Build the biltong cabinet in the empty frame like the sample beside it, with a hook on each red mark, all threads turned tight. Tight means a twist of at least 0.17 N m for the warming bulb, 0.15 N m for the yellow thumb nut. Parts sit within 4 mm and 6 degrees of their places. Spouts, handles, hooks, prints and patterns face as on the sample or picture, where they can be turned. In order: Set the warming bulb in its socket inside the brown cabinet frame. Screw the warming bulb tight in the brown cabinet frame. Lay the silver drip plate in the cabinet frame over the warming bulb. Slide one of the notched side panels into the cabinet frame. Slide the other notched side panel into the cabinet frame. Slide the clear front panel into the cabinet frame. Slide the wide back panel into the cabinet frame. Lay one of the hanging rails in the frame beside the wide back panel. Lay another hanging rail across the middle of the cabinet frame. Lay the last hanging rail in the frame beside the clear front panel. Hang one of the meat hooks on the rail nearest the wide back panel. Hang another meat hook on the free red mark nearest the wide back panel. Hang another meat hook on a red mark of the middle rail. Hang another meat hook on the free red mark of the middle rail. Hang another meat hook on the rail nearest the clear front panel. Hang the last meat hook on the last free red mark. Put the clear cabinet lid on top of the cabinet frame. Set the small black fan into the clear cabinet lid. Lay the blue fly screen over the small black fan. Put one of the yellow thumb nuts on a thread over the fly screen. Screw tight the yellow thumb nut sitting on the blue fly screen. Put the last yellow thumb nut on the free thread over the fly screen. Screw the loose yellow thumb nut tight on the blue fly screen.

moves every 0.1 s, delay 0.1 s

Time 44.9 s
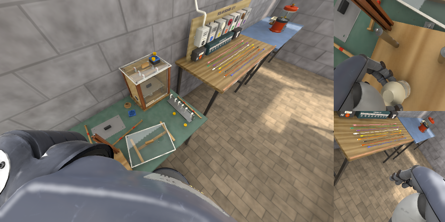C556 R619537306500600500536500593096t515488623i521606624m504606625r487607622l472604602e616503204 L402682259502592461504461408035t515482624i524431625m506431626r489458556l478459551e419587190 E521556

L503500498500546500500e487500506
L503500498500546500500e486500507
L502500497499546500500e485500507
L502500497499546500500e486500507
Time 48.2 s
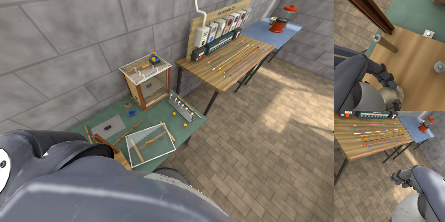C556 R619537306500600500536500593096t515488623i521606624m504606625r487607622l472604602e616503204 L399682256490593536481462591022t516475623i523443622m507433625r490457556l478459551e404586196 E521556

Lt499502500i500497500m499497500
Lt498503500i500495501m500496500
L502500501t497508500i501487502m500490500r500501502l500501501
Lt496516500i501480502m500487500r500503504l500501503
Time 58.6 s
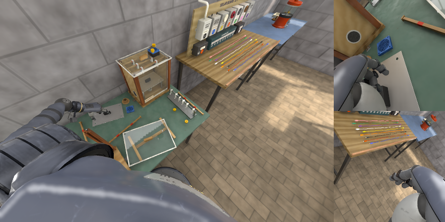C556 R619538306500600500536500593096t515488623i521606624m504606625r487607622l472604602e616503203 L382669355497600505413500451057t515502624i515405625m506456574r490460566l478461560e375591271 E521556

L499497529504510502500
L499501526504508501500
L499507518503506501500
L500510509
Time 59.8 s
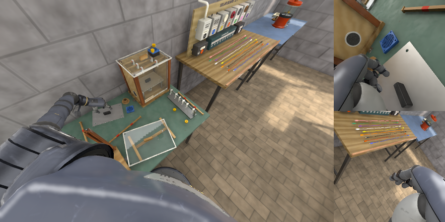C556 R619538306500600500536500593096t515488623i521606624m504606625r487607622l472604602e616503203 L381675368496599511406500465050t515497624i516409625m506456574r490460566l478461560e385597290 E521556

L500515500t500495500
L500511500t500495500i500505500
L500505500t500495500i500505500
L500502500t500495500i500505500
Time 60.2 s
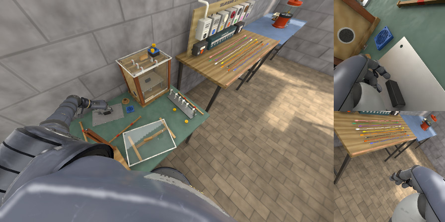C556 R619538306500600500536500593096t515488623i521606624m504606625r487607622l472604602e616503203 L381681368496599511406500465041t515492624i516416625m506456574r490460566l478461560e389599294 E521556

Lt500496500i500505500
Lt500496500i500505500
Lt500497500i500505500
Lt500496500i499505500
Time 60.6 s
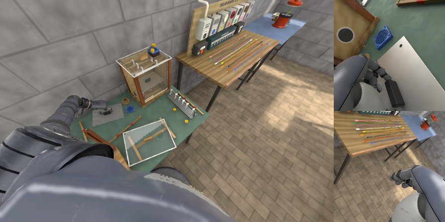C556 R619538306500600500536500593096t515488623i521606624m504606625r487607622l472604602e616503203 L381681368496599511406500465033t515487624i516422625m506456574r490460566l478461560e389600294 E521556

Lt500496500i499501500
Lt500499500
Lt501489499i502512498m500500499r500500499l501500499
Lt502477496i503524495m500500497r500500497l501500497
Lt502469492i504532490
Li503530491m500500497r500500497l501500497
Lt502468491i504532490m500500497r500500497l501499497
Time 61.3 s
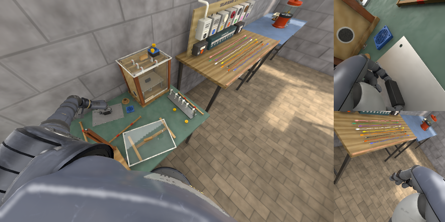C556 R619538306500600500536500593096t515488623i521606624m504606625r487607622l472604602e616503203 L381681368496599511406500465028t515484624i515425625m506456572r490460563l479461557e389600294 E521556

Lm500500497
L500498500m500500497r500500497l500500498
L500491500m500500497r500499497l500500498
L501482500
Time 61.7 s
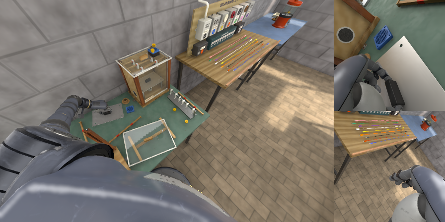C556 R619538306500600500536500593096t515488623i521606624m504606625r487607622l472604602e616503203 L381681368496599511406500465027t515483624i516425625m506456568r490460560l479460554e389599294 E521556

L502471499m500500497r500499498l500499498
L506462496e476481478
L514457493e473476474
L524457489m500499498r500499499l500499499e474475472
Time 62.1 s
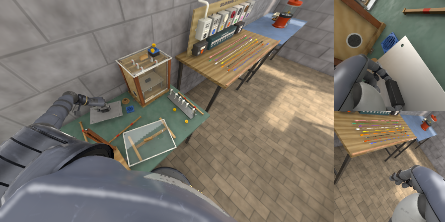C556 R619538306500600500536500593096t515488623i521606624m504606625r487607622l472604602e616503203 L382670368496599511406500465027t515483624i516425625m506456565r490459558l479460552e382595287 E521556

L534463485e479478473
L541470483e484481476
L545479481t504469492r499499499e490488480
L548485480e493491483
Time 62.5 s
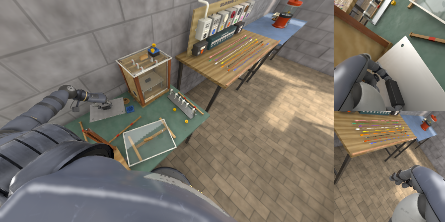C556 R619537306500600500536500593096t515488623i521606624m504606625r487607622l472604602e616503203 L395654362495599511406500465028t515483624i516425625m506455563r490458557l478459551e372585276 E521556

L548488481e495493488
L549489482e496493493
L549488484
L549486487500500500500
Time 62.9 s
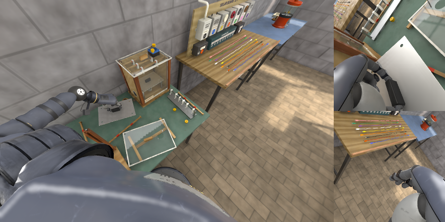C556 R619538306500600500536500593096t515488623i521606624m504606625r487607622l472604602e616503203 L416649354496599512406500465028t516483624i516425625m506455563r490458556l478459551e370581270 E521556

L549482492
L548478497
L545473505
L541469512
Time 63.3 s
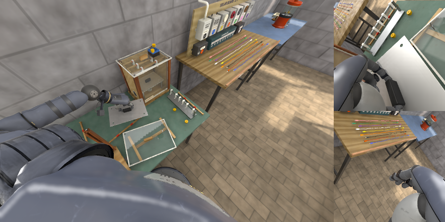C556 R619538306500600500536500593096t515488623i521606624m504606625r487607622l472604602e616503203 L437642350495599512406500465028t516483624i516425625m506455563r490458556l478459551e369577277 E521556

L536465516
L532461517
L526456515
L520454512
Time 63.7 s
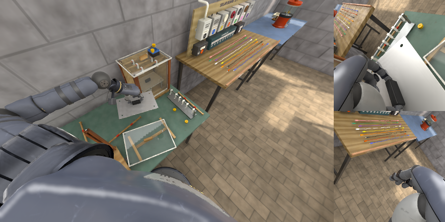C556 R619538306500600500536500593096t515488623i521606624m504606625r487607622l472604602e616503203 L453628355495599511406499465028t516483624i516425625m506455563r490458556l478459551e374576290 E521556

L517458509
L516465506
L513475503
L510484501
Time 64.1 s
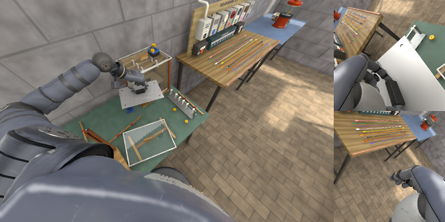C556 R619538306500600500536500593096t515488623i521606624m504606625r487607622l472604602e616503203 L461610360496599512406500465028t516483624i516425625m506455563r490458556l478459551e380579300 E521556

L505492500
L502497499
hold
hold
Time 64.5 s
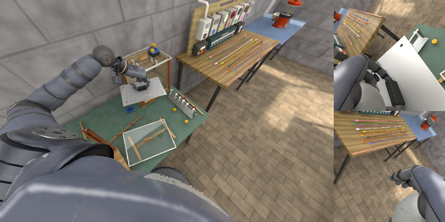C556 R619538306500600500536500593096t515488623i521606624m504606625r487607622l472604602e616503203 L464606360496599512406500465028t516483624i516425625m506455563r490458556l478459551e382580302 E521556

L500498500
R500495500e500495500 L500494500e501497500
R500487500e500487500 L500486500e501489500
R500479499e499480500 L500479499e500481500
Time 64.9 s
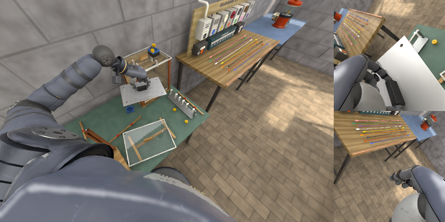C556 R619538306500600500536500593096t515488623i521606624m504606625r487607622l472604602e616503203 L464606360496599512406500465028t516483624i516425625m506455563r490458556l478459551e382581302 E521556

R500475499e499477500 L500474499e500477501
R500473499e499476500 L500473499e500477501
R500475500e499477500 L500475500e500477501
R500481500e500480500 L500480500e500479500
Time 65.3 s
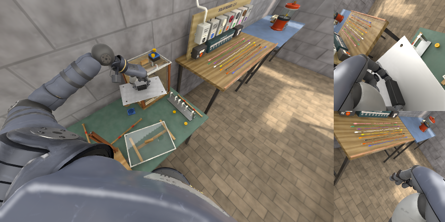C556 R619536306500600500536500593096t515488623i521606624m504606625r487607622l472604602e616502204 L464605360496599512406500465028t516483624i516425625m506455563r490458556l478459551e382580303 E521556

R500489500e502485499 L500488500e499484498
hold
hold
hold
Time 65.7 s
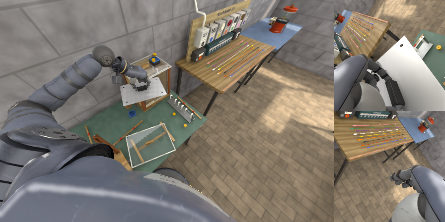C556 R619538306500600500536500593096t515488623i521606624m504606625r487607622l472604602e616503204 L464607360496599512406500465028t516483624i516425625m506455563r490458556l478459551e382581302 E521556

hold
hold
B498500500
B490500500
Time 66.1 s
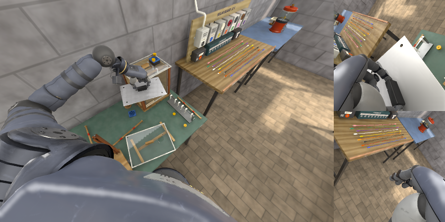C556 R619538306500600500536500593096t515488623i521606624m504606625r487607622l472604602e616503203 L464606360496599512406500465028t516483624i516425625m506455563r490458556l478459551e382581302 E521556

B479500500
B468500500
B459500500
B451500501
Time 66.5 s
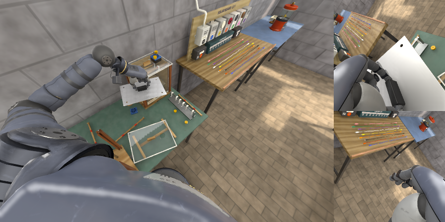C556 R619538306500600499536501593096t515488623i521606624m504606625r487607622l472604602e616502204 L464607360496599511406500465028t516483624i516425625m506455563r490458556l478459551e382581303 E521556

B444500501
B438500501
B434500501
B432500501
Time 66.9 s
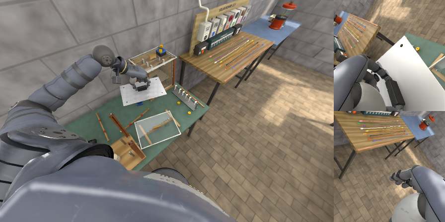C556 R619538306500600500536500593096t515488623i521606624m504606625r487607622l472604602e617503206 L464606360496599511406500465028t516483624i516425625m506455563r490458556l478459551e383581305 E521556

B432500501
B434500500
B438500500
B444500501
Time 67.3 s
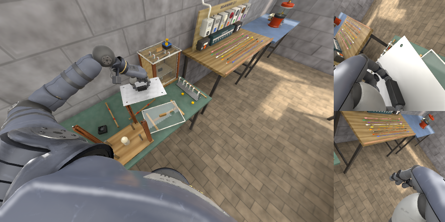C556 R619537306500600500536500593096t515488623i521606624m504606625r487607622l472604602e618503207 L464606360496599512406500465028t516483624i516425625m506455563r490458556l478459551e384581306 E521556

B451500501
R501501502 B459500500
B468500500
B479500500
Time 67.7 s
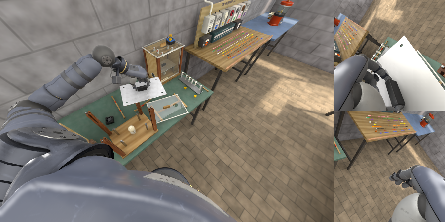C556 R619537306500600500536500593096t515488623i521606624m504606625r487607622l472604602e617503206 L464606360496599512406500465028t516483624i516425625m506455563r490458556l478459551e383581305 E521556

B490500500
B497500504
B500500512
B499500524
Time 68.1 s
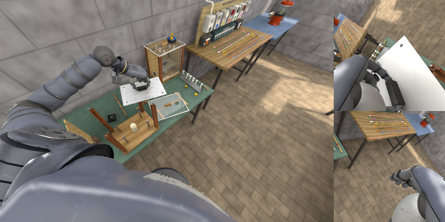C556 R619538306500600500536500593096t515488623i521606624m504606625r487607622l472604602e616503203 L464606360496599512406500465028t516483624i516425625m506455563r490458556l478459551e382581303 E521556

L498499499 B497500535
R497498498 B495500546
L497498497 B495500554
R498499500 L498499499 B494500562
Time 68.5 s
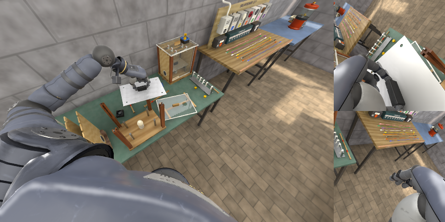C556 R619538306500600500536500593096t515488623i521606624m504606625r487607622l472604602e616503201 L464606360496599512406500465028t516483624i516425625m506455563r490458556l478459551e384581305 E521556

B494500569
R500501501 B493499574
B493499577
B492499579
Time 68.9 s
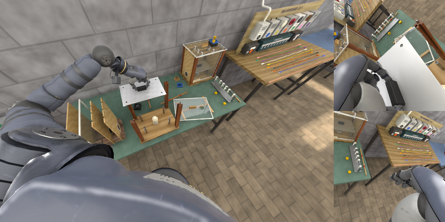C556 R619538306500600500536500593096t515488623i521606624m504606625r487607622l472604602e615502200 L463606360496599511406500465028t516483624i516425625m506455563r490458556l478459551e384580305 E521556

B493499579
R500499499 B493499578
B493499574
B493499570
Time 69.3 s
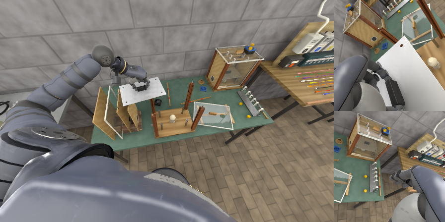C556 R619538306500600500536500593096t515488623i521606624m504606625r487607622l472604602e616502201 L463606360496599512406500465028t516483624i516425625m506455563r490458556l478459551e384580305 E521556

B494500563
B495500555
R501500498 B496500546
B497500537
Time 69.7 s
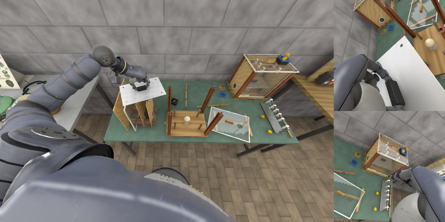C556 R619537306500600500536500593096t515488623i521606624m504606625r487607622l472604602e616502202 L463606360496599512406500465028t516483624i516425625m506455563r490458556l478459551e384580304 E521556

B498500527
L502499500 B498500516
R502500498 L502499500
hold
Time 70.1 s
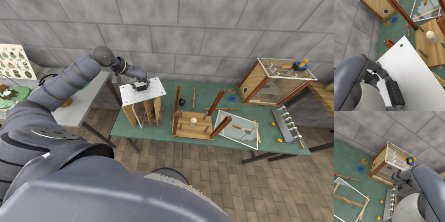C556 R619538306500600500536500593096t515488623i521606624m504606625r487607622l472604602e616502203 L464606360496599512406500465028t516483624i516425625m506455563r490458556l478459551e382580302 E521556

L501498499
hold
hold
hold
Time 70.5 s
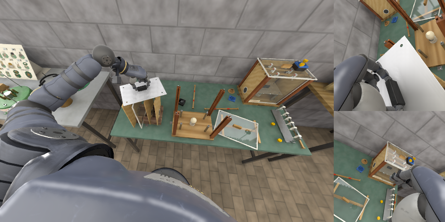C556 R619538305500600500536500593096t515488623i521606624m504606625r487607622l472604602e616503203 L464606360496599512406500465028t516483624i516425625m506455563r490458556l478459551e382581302 E521556

hold
hold
hold
L509501499
L518504498
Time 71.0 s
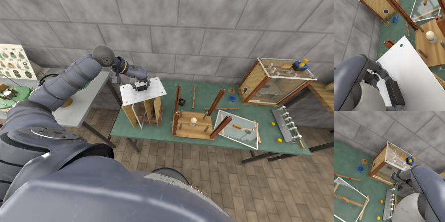C556 R619538305500600500536500593096t515488623i521606624m504606625r487607622l472604602e616503203 L464606360496599512406500465028t516483624i516425625m506455563r490458556l478459551e382581302 E521556

L530504497
L540502496
L549499495
L554496494
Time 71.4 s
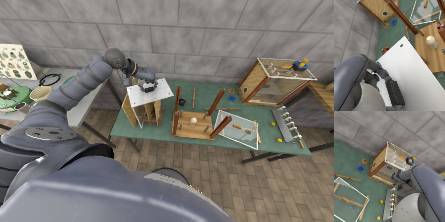C556 R619538305500600500536500593096t515488623i521606624m504606625r487607622l472604602e616503203 L476608359496599511406500465028t516483624i516425625m506455563r490458556l478459551e391588309 E521556

L555495494
L555495494
L555496494
L555498495
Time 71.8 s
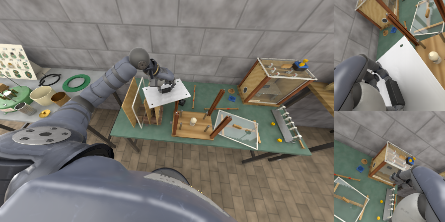C556 R619538305500600500536500593096t515488623i521606624m504606625r487607622l472604602e616503203 L499607356495599511406500465028t516483624i516425625m506455563r490458556l478459551e411594320 E521556

L555502496
L555506497500502500500
L553512498500505500500t504468491
L550518500500507499500
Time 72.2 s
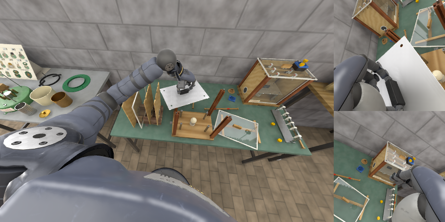C556 R619538305500600500536500593096t515488623i521606624m504606625r487607622l472604602e616503203 L523608355495599511406499466028t516483624i516425625m506455563r490458556l478459551e434597326 E521556

L546524500501509499500
L541530499501511499500
L528537496500511499500
L514542494500511499500
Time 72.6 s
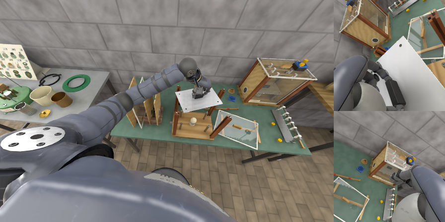C556 R619538305500600500536500593096t515488623i521606624m504606625r487607622l472604602e616503203 L543618354497599512402499478028t517483624i516425625m506455563r490458556l478459551e450598326 E521556

L504549494500512499500
L499552496500512499500t501468491
L498555497500512499500
L499553498500511500500
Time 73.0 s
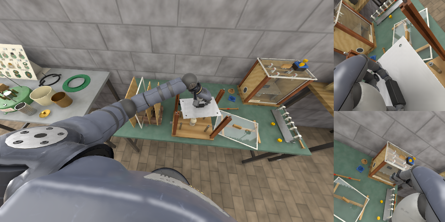C556 R619538306500600500536500593096t515488623i521606624m504606625r487607622l472604602e616503203 L547639352499599512400500495028t517483624i516425625m506455563r490458556l478459551e451604321 E521556

L499548498500509500500
L500539499500506499500
L499528499500504499500
L499518500500502500500
